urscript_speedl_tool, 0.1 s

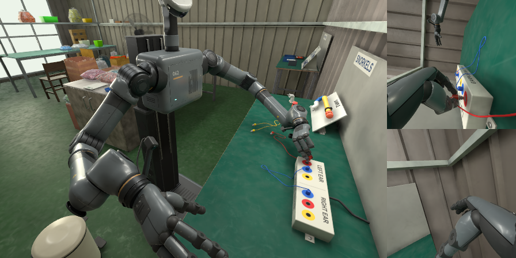R 22 317 180, 85 52 -3, 16 -32 -93, 96, tips 17 -13 122, 29 106 123, 6 107 125, -18 107 121. L 478 479 585, 33 63 -70, 69 34 64, 0, tips 17 -35 124, 25 -59 125, 6 -44 68, -13 -42 60. Base. Camera 559, 0 51 86, 100 0 0

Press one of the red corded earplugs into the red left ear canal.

speedl(in_tool([0.000, 0.000, 0.000, 0.00, 0.00, 0.00]), a=5) # right
rq_move(0) # right
set_thumb([0.000, 0.000, 0.000]) # right
set_index([0.000, 0.000, 0.000]) # right
set_middle([0.000, 0.000, 0.000]) # right
set_ring([0.000, 0.000, 0.000]) # right
speedl(in_tool([0.022, 0.010, 0.021, 0.00, 0.00, 0.00]), a=5) # left
rq_move(255) # left
set_thumb([0.000, 0.000, 0.000]) # left
set_index([0.000, 0.000, 0.000]) # left
set_middle([0.000, 0.000, 0.000]) # left
set_ring([0.000, 0.000, 0.000]) # left
set_base([0.000, 0.000, 0.00])
